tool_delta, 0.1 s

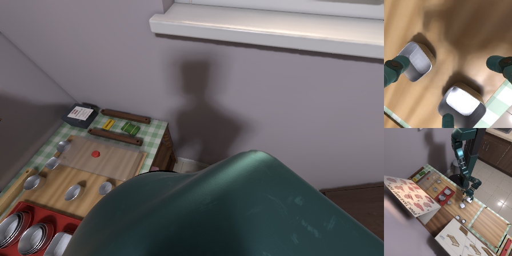R -458 569 -375, -33 94 10, 90 35 -25, 111, tips 0 -64 153, 55 32 152, -55 32 152. Base. Head -42 59. Camera 651, 0 85 52, 100 0 0

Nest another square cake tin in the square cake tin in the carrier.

R466513495500499499501t500500500i500501500m500500500 B500500500
